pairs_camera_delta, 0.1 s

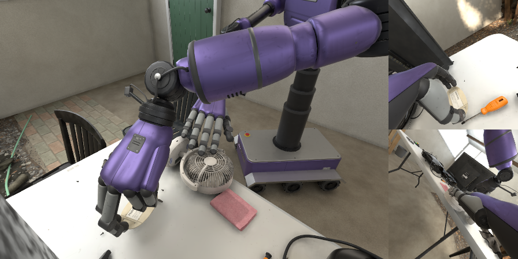R 63 69 890, -20 95 25, -14 23 -96, 51, tips 97 182 130, 47 251 170, 8 268 178, -31 253 170, -70 215 149. L -162 199 570, -2 81 59, 46 -52 72, 97, tips 27 -22 218, 41 -142 219, 11 -148 219, -18 -74 98, -39 -74 89. Camera 566, -2 -81 -58

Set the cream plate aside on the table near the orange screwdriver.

R: position x=-6 y=+9 z=+15 rotation rx=+5.5 ry=+0.8 rz=+0.6 grip=-15 thumb thumb_x=+0 thumb_y=+0 thumb_z=+0 index index_x=-1 index_y=-19 index_z=+18 middle middle_x=+0 middle_y=+0 middle_z=+0 little little_x=+0 little_y=-1 little_z=+1 | L: position x=+14 y=+33 z=-21 rotation rx=+2.5 ry=-4.0 rz=+2.9 grip=-15 thumb thumb_x=+0 thumb_y=-7 thumb_z=-1 index index_x=+0 index_y=+0 index_z=+0 middle middle_x=+0 middle_y=+6 middle_z=-1 ring ring_x=+0 ring_y=-1 ring_z=-1 little little_x=+1 little_y=+0 little_z=+0
